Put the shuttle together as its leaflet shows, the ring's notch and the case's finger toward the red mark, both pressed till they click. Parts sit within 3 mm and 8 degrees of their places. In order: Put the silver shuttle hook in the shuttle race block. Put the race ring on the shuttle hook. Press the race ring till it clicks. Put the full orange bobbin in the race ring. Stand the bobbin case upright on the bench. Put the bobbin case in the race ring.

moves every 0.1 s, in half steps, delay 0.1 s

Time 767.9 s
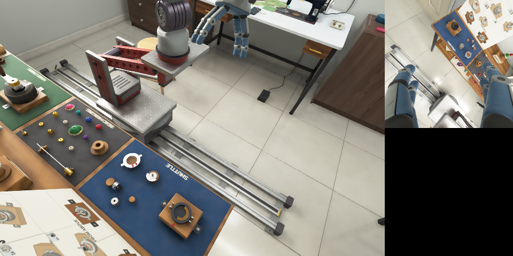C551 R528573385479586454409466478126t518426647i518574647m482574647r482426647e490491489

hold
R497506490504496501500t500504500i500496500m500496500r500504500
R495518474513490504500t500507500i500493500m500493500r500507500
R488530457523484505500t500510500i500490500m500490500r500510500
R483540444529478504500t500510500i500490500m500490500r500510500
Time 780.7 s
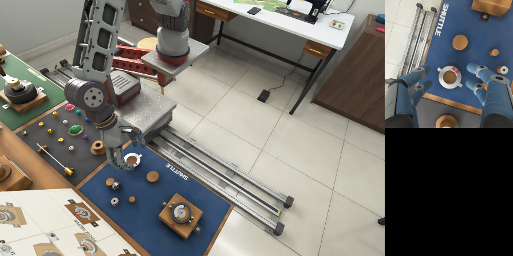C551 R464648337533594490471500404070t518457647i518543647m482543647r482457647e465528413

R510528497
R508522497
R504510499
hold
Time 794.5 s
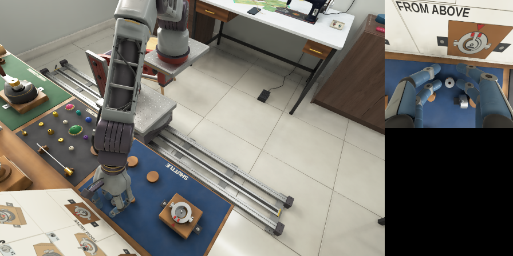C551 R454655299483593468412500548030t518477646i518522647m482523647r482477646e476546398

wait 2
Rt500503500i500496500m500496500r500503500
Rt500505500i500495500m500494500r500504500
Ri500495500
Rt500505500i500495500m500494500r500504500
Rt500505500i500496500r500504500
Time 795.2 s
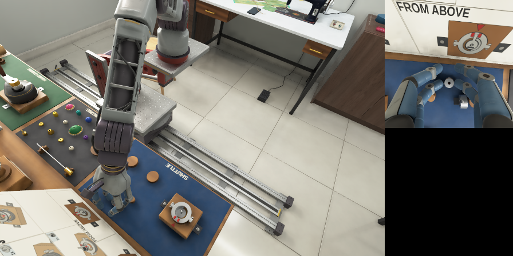C551 R454655299483593468412500548021t518481646i518518647m482518647r482480646e476546398

Rr500504500
Rt500501500m500498499r500501500
Rt500504498i500492497m500491496r500507497
R500494500t500500501i500499500m500498499r500504500
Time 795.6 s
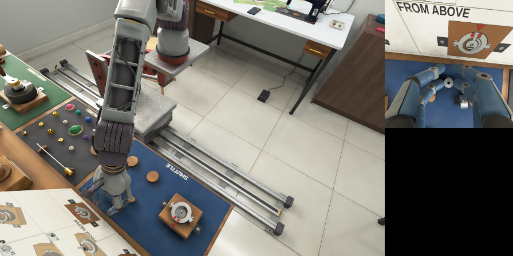C551 R454655299483593468412500548013t518485646i518515647m482516647r482482647e476546398

R502480500t500500501i500501500r500505500
R508466499r500505500
R520454495500498500500m500498500r500506500
R541452493500494500500r500506499
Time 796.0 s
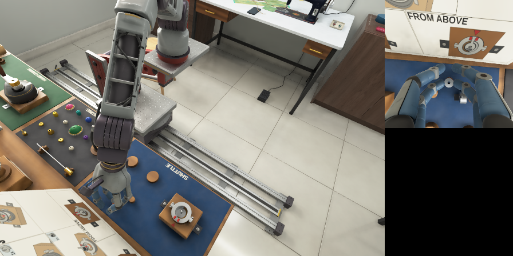C551 R455650299483593468412500548012t518486647i518514646m482516647r482483647e477544399

R563452488500492500500m500496499
R583460485500490500500r500506498
R595470484500488500500m500495499
R601476483500488500500m500494498
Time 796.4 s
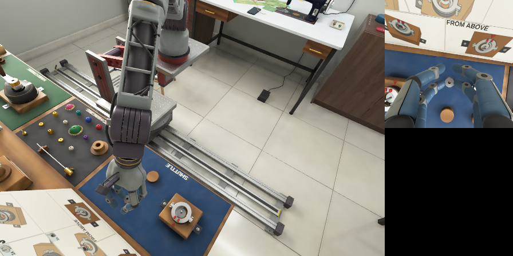C551 R469641296485593467409500542013t518486647i518514646m482517648r482485648e483540401

R602484480500488500500m500493498r500506497
R600490481500488500500
R596496481500488500500m500492497
R589500484500490500500
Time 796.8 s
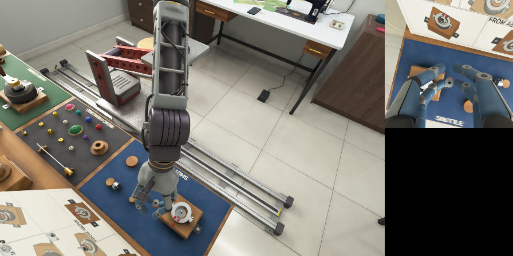C551 R490638293487593466406500534013t518486647i518514646m482517648r482485647e492541400

R577504486500492498500m500492497
R557508488m500492497r500507497
R537512493500498500500m500491497
R522514497500498500500r500508497
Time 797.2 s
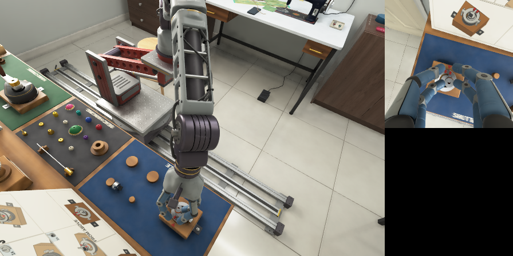C551 R504639290489593465405500530013t518486647i518514646m482516647r482484647e500544399

hold
R500502500m500491497
Rm500490497r500509497
hold
hold
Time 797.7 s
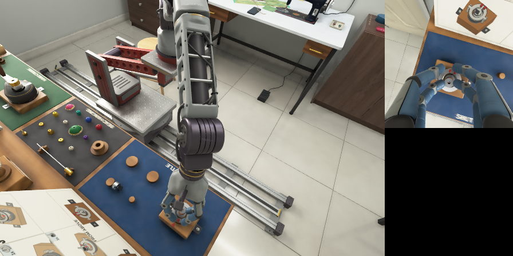C551 R506640290489593465404500529013t518486647i518514646m482516647r482484647e501546398

hold
Rm500489496r500510497
hold
hold
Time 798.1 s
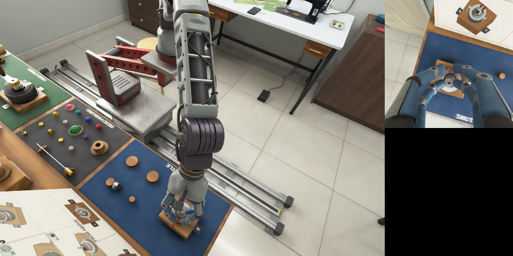C551 R506640290490593465404500529013t518486647i518514646m482515647r482484647e501546398

Rr500511497
Rt500498500i500502501m500491497r500509497
R498504500502500498500m500492497
R496506501i500502500
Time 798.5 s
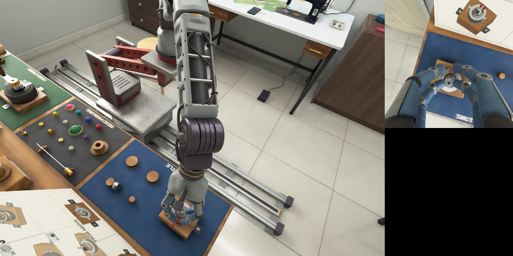C551 R506640290490593465404500529014t518485647i518515647m482515647r482484647e501546398

R496510501
R500510502m500492496r500508496
R500512500
R500510500
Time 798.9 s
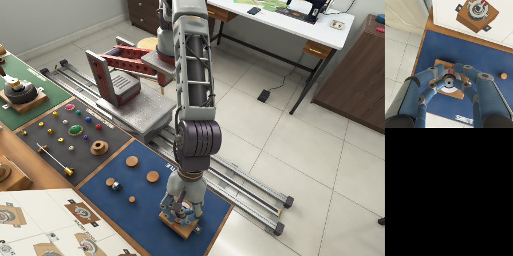C551 R505642290490593466404501529017t518484647i518516646m482516646r482484647e501547398

R500510500m500493497
R500508500
hold
hold
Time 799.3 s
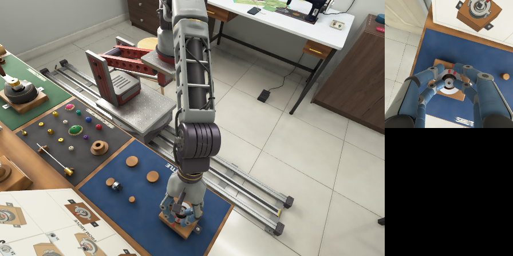C551 R505644290490593466404501529017t518484647i518516646m482516646r482484646e501547397

Rm500493498
hold
Rr500507497
Rr500507498
hold
Rr500507498
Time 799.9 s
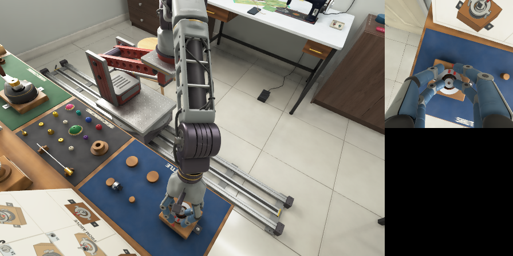C551 R505644290490593466404501529017t518484647i518516646m482516646r482484646e501548397

Rt500496499i500503500m500497499r500504498
R500500500t500493499i500507500m500502499r500499498
R500498500t500491500i500509500m500506500r500495499
Rm500507500r500494499
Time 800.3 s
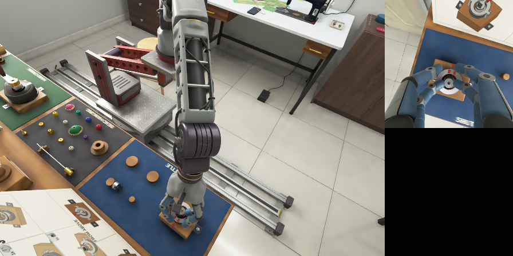C551 R505644290490593466404501529025t518479646i518520646m482517646r482483645e501548397

Rm500508500r500493500
Ri500501500m500508500r500495501
Rm500507501r500496502
Rm500505501
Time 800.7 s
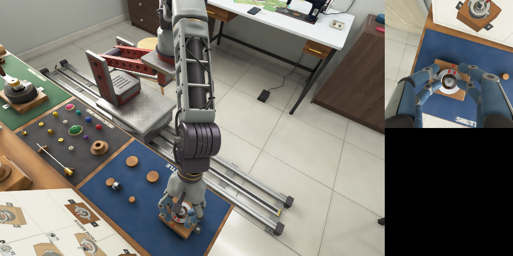C551 R505643290490593466404501529035t518475647i518525647m482524645r482476645e501547397

R500500500r500499501
R500498500
R496490501502498500500m500502501
R490474503502494500500m500500501
R471468510504484499500m500498500
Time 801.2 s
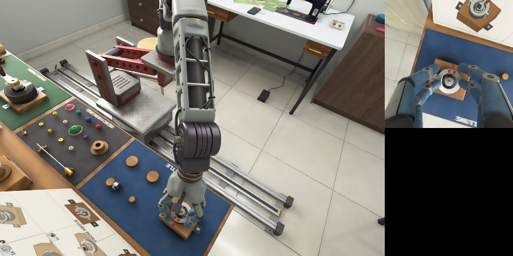C551 R505643290491594466404501529035t518474647i518525647m482528646r482475647e501547397

R444476521506468499500m500497500
R425490528512452498500
R419496531514442498500
R423502530514438500500
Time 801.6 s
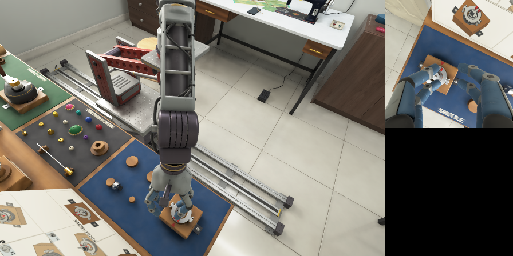C551 R495638294497595469400500509035t518474647i518525647m482526647r482475647e493542400

R427504530514436502500
R431506529515436504500
R431506531513436504500
R430510533513436506500
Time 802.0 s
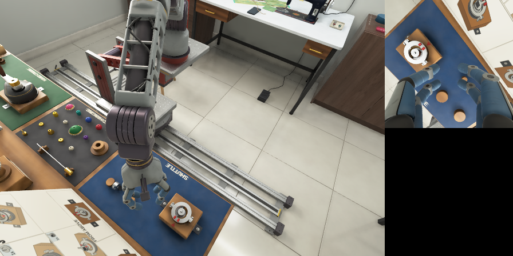C551 R481639300507598480406500465035t518474647i518525647m482526647r482475647e483542400

R428514534513436508500
R428518534511440509500
R430524533509448507500
R445530527505460507500
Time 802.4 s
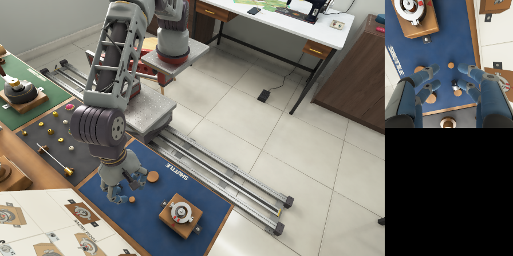C551 R466641308508599492430500429035t518474647i518525647m482526647r482475647e475545399

R468534516503474506500
R487526508503486504500
R494514503
hold
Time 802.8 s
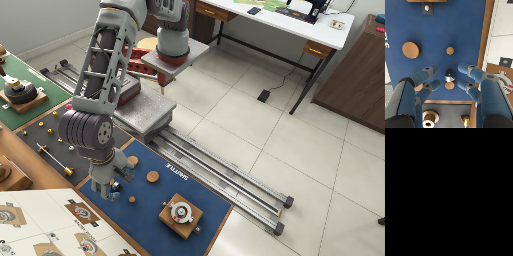C551 R458648312506600497447500415035t518474647i518525647m482526647r482475647e471547398

R500500500
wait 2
R500512502498496500500
R500524502498494500500
R500530502500494498500
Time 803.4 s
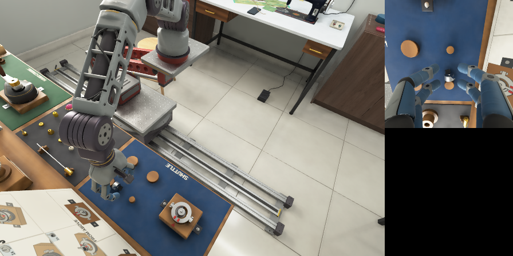C551 R458649312506600497448500415035t518474647i518525647m482526647r482475647e471547398

R502528502500494498500
R500524500
R502518500
R500510500
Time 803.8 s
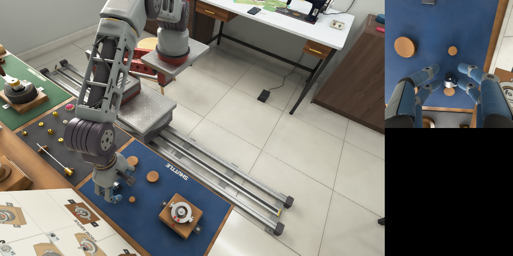C551 R458654312507600496451500413035t518474647i518525647m482526647r482475647e471550397

hold
hold
Rt500502500i500498500m500498500r500502500
Rt500506500i500495500m500495500r500505500
Rr500505500
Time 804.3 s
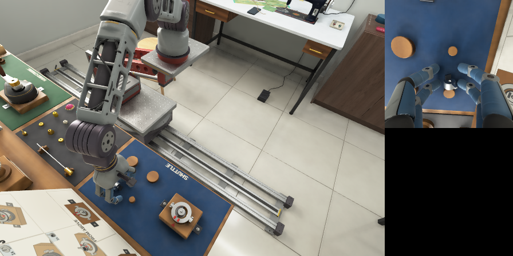C551 R458655312507600496451500413035t518475647i518525647m482525647r482475647e471550397

Rt500506500i500495500m500495500r500505500
Rt500504500i500495500m500495500r500505500
Rt500504499i500495499m500495499r500505499
Rt500513495i500482493m500482493r500519493
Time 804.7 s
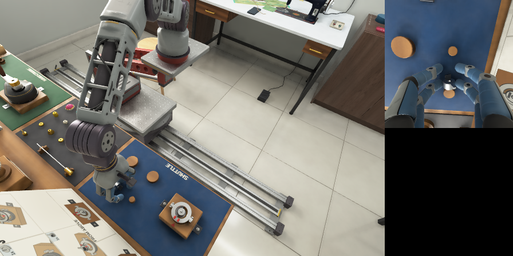C551 R458655312507600496451500413022t518482647i518519647m482520647r482480647e471550397

Rt500520490i500472486m500470485r500530485
R500498500t500516492i500477488m500471486r500528486
R502486502498498498500t500490504i500511505m500498500r500501500
R506472503495496493500i500513506m500498501r500500501
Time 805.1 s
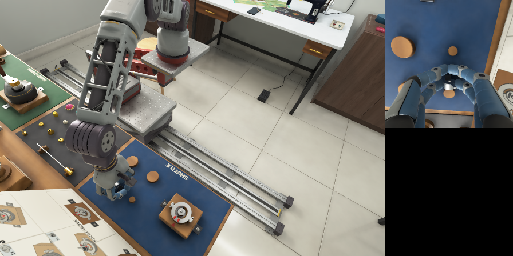C551 R458655312507600496451500413000t518494642i518504641m482518646r482483646e471550397

R522466511489486477500m500497501r500501501
R537470519483476462500
R544478525482472452500i500502500m500495499
R542484525481470448500r500504499
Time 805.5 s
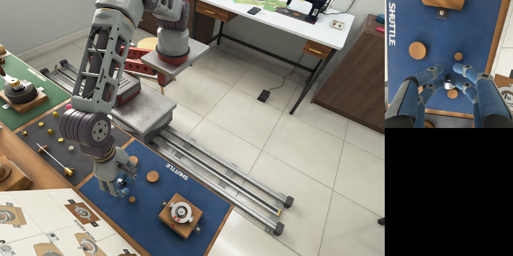C551 R463650314521597491459500409017t518483646i518516646m482519648r482481648e469544401

R539490521483470444500r500505499
R535492520484470444500m500495498
R535498518490468443500m500494498r500506498
R537500517492468442500i500500501
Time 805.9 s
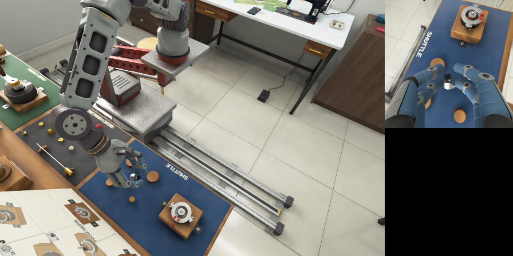C551 R472647319556582488479500402018t518483646i518517646m482518648r482481648e461545402

R541506517496470442500m500494498r500507498
R543508519497472446500
R534516514499478460500m500493497r500508497
R521518509501486474500
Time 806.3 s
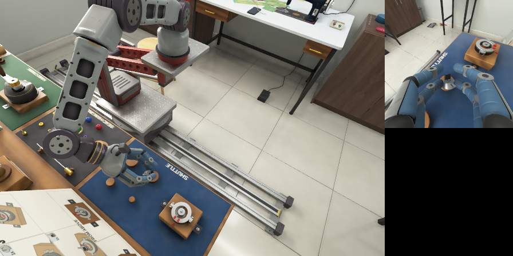C551 R481647323584554500500500400018t518483646i518517647m482518647r482481648e455561396

R511516505
R504512501m500492497r500508497
R498508500r500509497
R494508501m500491497
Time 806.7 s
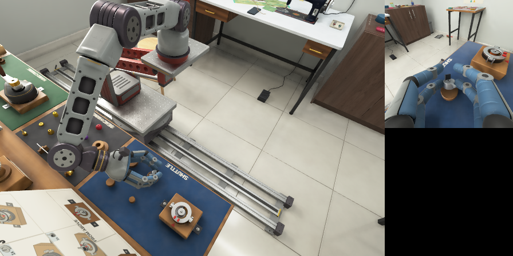C551 R484649324589545506507500400018t518483646i518517647m482519647r482482647e455569394

hold
Rr500509497
Rm500490497
Rr500510497
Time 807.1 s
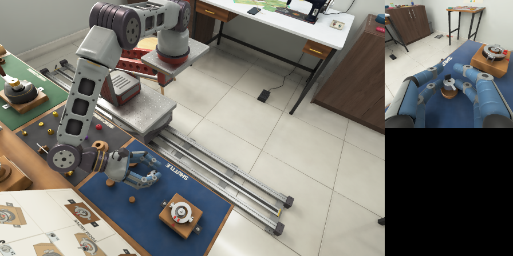C551 R484650324589544506507500400018t518483646i518517647m482519647r482482647e454570394

Rm500489497
hold
Rt500498500i500502500m500491497r500508497
Rt500494500i500505500m500495497r500504497
R500498500t500491500i500509499m500500497r500499497
Rt500492500i500509500m500502498r500497498
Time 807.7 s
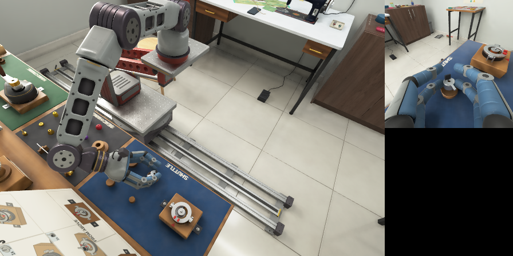C551 R484650324589544506507500400022t518481647i518518647m482519647r482482647e454570394

Ri500506500m500504499r500496499
Rm500505500r500495500
Rm500506501r500495501
Rr500496502
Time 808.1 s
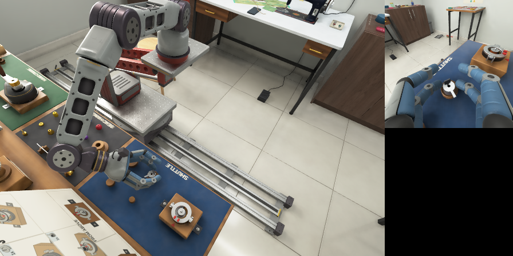C551 R484650324589544506507500400037t518473647i518526647m482522645r482478645e454569394

Rm500503502r500497502
R500498500m500502501
R500494500
R500482500500504502500
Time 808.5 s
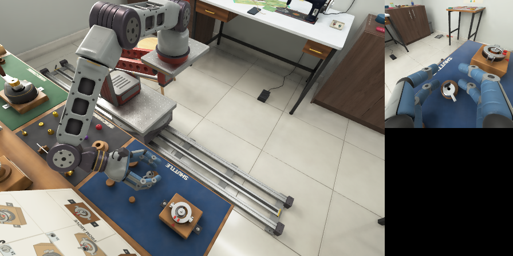C551 R484650324589544506507500400038t518473647i518527647m482527647r482473647e454569394

R502470500501510506500
R504468499500524516500
R506476501501538524500
R506480503504546530500
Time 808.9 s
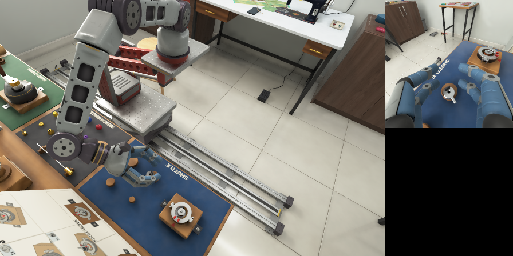C551 R484645323586551496495500400038t518473647i518527647m482527647r482473647e455560397

R504484503506548531500
R504486503508546533500
R506486501512546533500
R506486501514546530500
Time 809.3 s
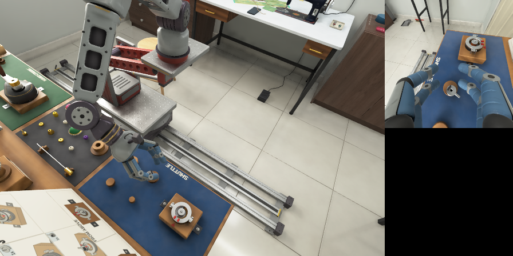C551 R485642323568568473463500407038t518473647i518527647m482527647r482473647e462538406

R504488499516548528500
R502490502520548528500
R502490500522546525500
R502490502521546523500
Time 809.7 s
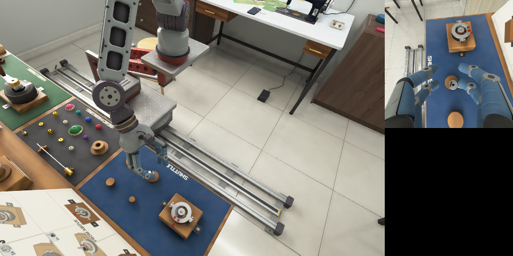C551 R485640323542583464434501425038t518473647i518527647m482527647r482473647e471526413

R500492502523546521500
R499498504520540517500
R498504502518532512500
R500506502511520507500
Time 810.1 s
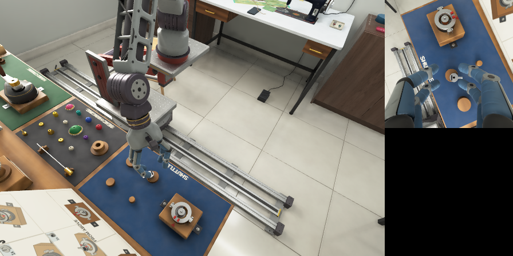C551 R484640324521592467415500447038t518473647i518527647m482527647r482473647e479521416

R500502500
hold
hold
hold
R497514496500496500500t500503500i500496500m500496500r500504500
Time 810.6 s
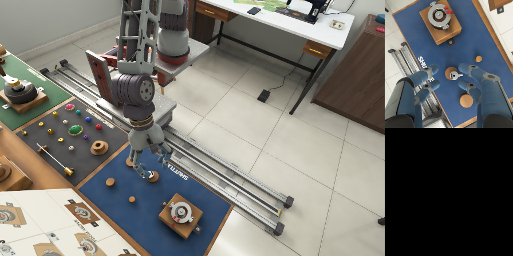C551 R484640324517594469412500453038t518473647i518527647m482527647r482473647e481522416

R495526493500494500500t500507500i500495500m500493500r500505500
R497534490500494500500t500505500i500495500m500495500r500505500
R499530490500494500500t500505500i500495500m500495500r500505500
R501526492t500505500i500495500m500495500r500505500
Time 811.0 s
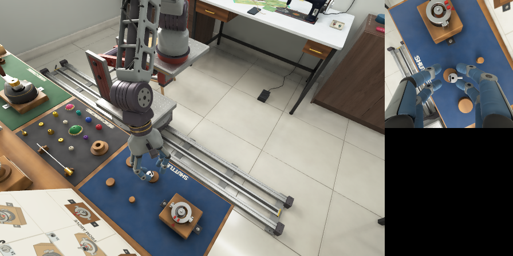C551 R483645323518594470414500450028t518479646i518522647m482522647r482478647e480525413

R501518494t500504499i500495498m500495498r500506498
R502510498t500514495i500480492m500480492r500520492
Rt500501500i500499500m500499500r500501500
Rt500508497i500488496m500488496r500512496
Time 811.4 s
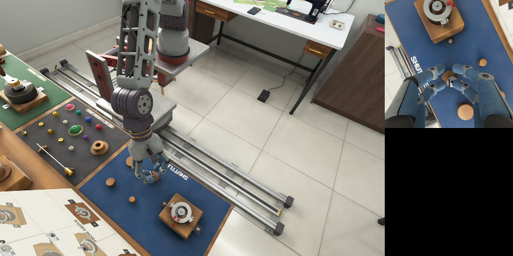C551 R483648321518594470414500449006t518489644i518510643m482510643r482490643e480527411

Rt500494503i500508504m500509504r500492504
hold
Rr500491503
Rr500496501
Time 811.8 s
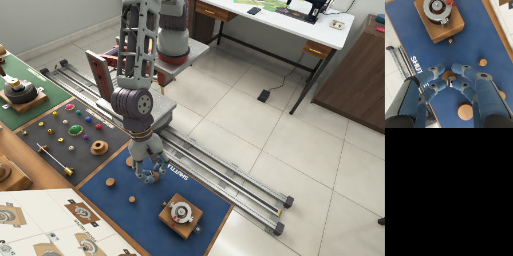C551 R483648322518594470414500449014t518485646i518514646m482515646r482486646e480527411

Rt500499500
Rt500502500i500499500m500499500r500502500
R502500500t500505500i500495500m500495500r500505500
R504498499t500505500
Rt500505500i500495500m500495500r500505500
Rt500505500i500495500m500495500r500505500
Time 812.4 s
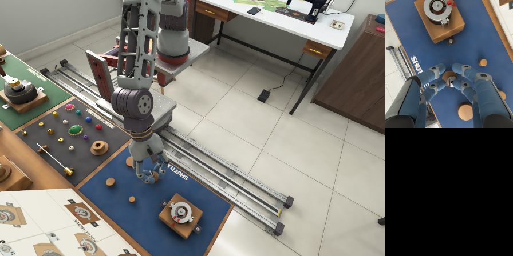C551 R484648322518594470414500449010t518488647i518513647m482514647r482487647e480527411

Rt500505500i500495500m500495500r500505500
Rt500505500i500495500m500495500r500505500
Rt500504500i500495500m500495500r500505500
R500498500t500503499i500495498m500495498r500505498
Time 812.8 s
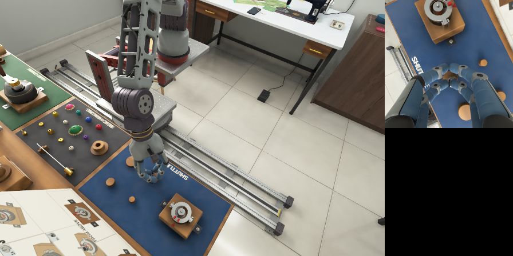C551 R484648321518594470414500449000t518493647i518508647m482509647r482492647e480527411

R502488500t500513493i500481490m500481490r500519490
R504476497500498500500t500507496i500489494m500488494r500512494
R511462489498494500500t500502499i500497498m500496498r500504498
R519456477500488500500i500497498
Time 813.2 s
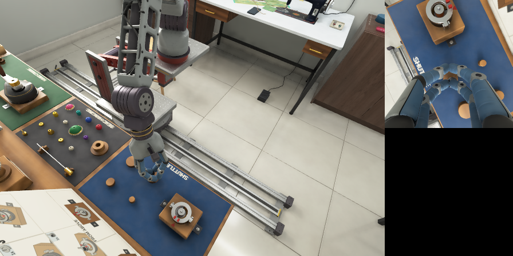C551 R484646321519594470414500448000t518495646i518506646m482508646r482493646e481526412

R535456461500482500500t500501498i500497498
R550464447500476500500
R560474436500472500500t500502499
R565482429500468500500i500497499
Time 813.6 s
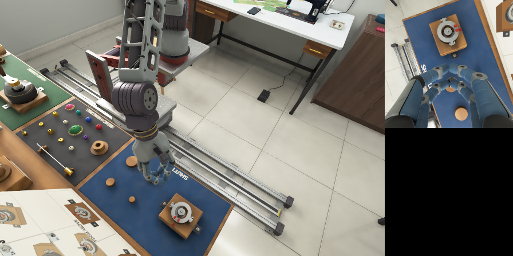C551 R491637314522594472421500439000t518493646i518507646m482509647r482493647e483527411

R563490429500468500500
R560494432500472500500t500502499
R551500441500478500500
R544506452500484498500
